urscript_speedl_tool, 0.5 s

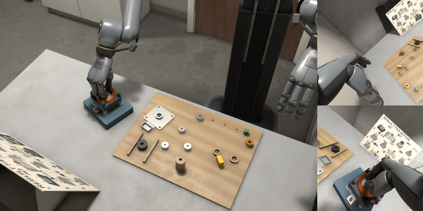R -220 941 848, 0 100 -3, -47 -2 -88, 11, tips 16 33 123, 25 61 125, 6 59 124, -14 43 56. L 333 721 625, 0 100 0, 56 0 83, 96, tips 17 13 122, 29 -106 123, 6 -107 125, -18 -107 121. Base. Camera 1038, -3 77 64, 100 3 0

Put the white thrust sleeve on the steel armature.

speedl(in_tool([0.000, 0.000, 0.000, 0.00, 0.00, 0.00]), a=5) # right
rq_move(200) # right
set_thumb([0.000, -0.011, 0.001]) # right
set_index([0.000, 0.010, 0.000]) # right
set_middle([0.000, 0.008, 0.000]) # right
set_ring([0.000, 0.000, 0.000]) # right
speedl(in_tool([0.000, 0.000, 0.000, 0.00, 0.00, 0.00]), a=5) # left
rq_move(0) # left
set_thumb([0.000, 0.000, 0.000]) # left
set_index([0.000, 0.000, 0.000]) # left
set_middle([0.000, 0.000, 0.000]) # left
set_ring([0.000, 0.000, 0.000]) # left
set_base([0.000, 0.000, 0.000])
